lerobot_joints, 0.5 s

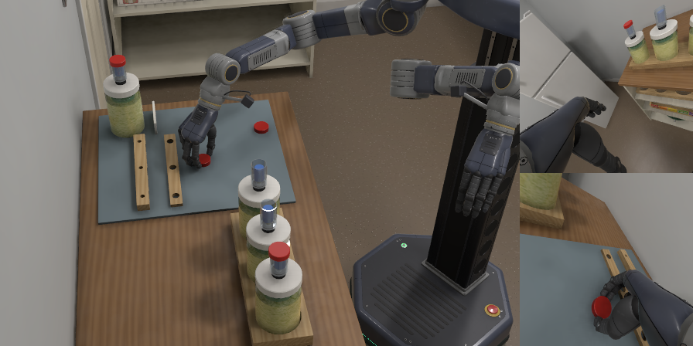R joints 66 64 -78 71 69 -56 -12, 582 -398 884, 0 0 -100, 98 21 0, 37, tips 15 19 124, 24 70 126, 7 70 125, -10 40 66, -21 39 60. L joints -58 81 56 137 -78 -98 -51, 355 237 1084, 0 0 -100, -94 -34 0, 96, tips 15 12 123, 21 -106 124, 4 -106 125, -13 -107 122, -28 -104 102. Torso joints 587. Base. Camera 1417 803 2158, -48 -56 -67, -76 65 0
{"right_j1.pos": 65.8, "right_j2.pos": 63.9, "right_j3.pos": -77.7, "right_j4.pos": 71.1, "right_j5.pos": 68.6, "right_j6.pos": -55.6, "right_j7.pos": -12.2, "right_grip.pos": 38, "right_thumb_x.pos": 15.2, "right_thumb_y.pos": 18.7, "right_thumb_z.pos": 124.3, "right_index_x.pos": 24.0, "right_index_y.pos": 70.1, "right_index_z.pos": 125.7, "right_middle_x.pos": 6.7, "right_middle_y.pos": 70.5, "right_middle_z.pos": 125.5, "right_ring_x.pos": -9.8, "right_ring_y.pos": 40.0, "right_ring_z.pos": 66.1, "right_little_x.pos": -21.1, "right_little_y.pos": 39.1, "right_little_z.pos": 59.6, "left_j1.pos": -58.5, "left_j2.pos": 81.1, "left_j3.pos": 55.6, "left_j4.pos": 137.1, "left_j5.pos": -78.3, "left_j6.pos": -98.3, "left_j7.pos": -50.6, "left_grip.pos": 100, "left_thumb_x.pos": 15.1, "left_thumb_y.pos": 12.0, "left_thumb_z.pos": 123.1, "left_index_x.pos": 21.1, "left_index_y.pos": -105.7, "left_index_z.pos": 124.2, "left_middle_x.pos": 4.0, "left_middle_y.pos": -106.2, "left_middle_z.pos": 125.3, "left_ring_x.pos": -12.5, "left_ring_y.pos": -106.9, "left_ring_z.pos": 121.5, "left_little_x.pos": -28.1, "left_little_y.pos": -104.4, "left_little_z.pos": 102.2, "t1.pos": 586.7, "forward.pos": 0.0, "left.pos": 0.0, "turn_left.pos": 0.0}

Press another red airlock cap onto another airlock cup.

{"right_j1.pos": 65.9, "right_j2.pos": 64.6, "right_j3.pos": -77.2, "right_j4.pos": 71.8, "right_j5.pos": 68.8, "right_j6.pos": -56.5, "right_j7.pos": -11.6, "right_grip.pos": 20, "right_thumb_x.pos": 17.2, "right_thumb_y.pos": 41.5, "right_thumb_z.pos": 119.2, "right_index_x.pos": 22.8, "right_index_y.pos": 59.1, "right_index_z.pos": 123.0, "right_middle_x.pos": 6.3, "right_middle_y.pos": 61.4, "right_middle_z.pos": 122.3, "right_ring_x.pos": -9.8, "right_ring_y.pos": 39.9, "right_ring_z.pos": 61.2, "right_little_x.pos": -20.4, "right_little_y.pos": 39.7, "right_little_z.pos": 55.3, "left_j1.pos": -58.5, "left_j2.pos": 81.1, "left_j3.pos": 55.6, "left_j4.pos": 137.1, "left_j5.pos": -78.3, "left_j6.pos": -98.3, "left_j7.pos": -50.6, "left_grip.pos": 100, "left_thumb_x.pos": 15.1, "left_thumb_y.pos": 12.0, "left_thumb_z.pos": 123.1, "left_index_x.pos": 21.1, "left_index_y.pos": -105.7, "left_index_z.pos": 124.2, "left_middle_x.pos": 4.0, "left_middle_y.pos": -106.2, "left_middle_z.pos": 125.3, "left_ring_x.pos": -12.5, "left_ring_y.pos": -106.9, "left_ring_z.pos": 121.5, "left_little_x.pos": -28.1, "left_little_y.pos": -104.4, "left_little_z.pos": 102.2, "t1.pos": 586.7, "forward.pos": 0.1, "left.pos": 0.1, "turn_left.pos": 0.0}
